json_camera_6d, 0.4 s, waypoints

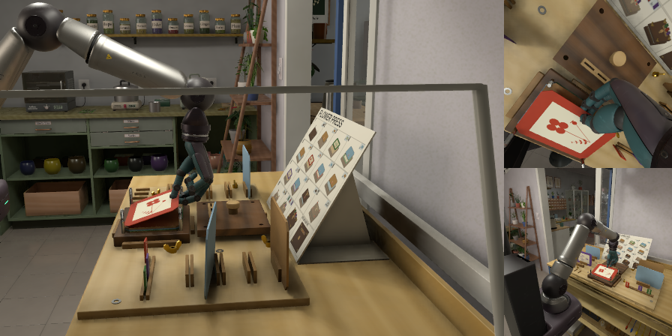R -173 63 1206, -66 75 6, 74 63 22, 0, tips 15 42 124, 24 54 126, 6 55 126, -10 42 56, -22 42 51. Base. Camera 427, -1 -97 -23
{"arm": {"position": [-0.173, 0.063, 1.206], "rotation": [-0.126, -0.185, 0.975, 0.745, 0.631, 0.216], "gripper": 0.000, "thumb": [0.015, 0.042, 0.124], "index": [0.024, 0.054, 0.126], "middle": [0.006, 0.055, 0.126], "ring": [-0.010, 0.042, 0.056], "little": [-0.022, 0.042, 0.051]}, "base": [0.000, 0.000, 0.000]}

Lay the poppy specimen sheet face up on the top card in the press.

{"arm": {"position": [-0.167, 0.079, 1.211], "rotation": [-0.126, -0.185, 0.975, 0.748, 0.628, 0.215], "gripper": 0.001, "thumb": [0.016, 0.053, 0.121], "index": [0.022, 0.046, 0.122], "middle": [0.006, 0.049, 0.123], "ring": [-0.011, 0.043, 0.056], "little": [-0.022, 0.042, 0.051]}, "base": [0.000, 0.000, 0.000]}
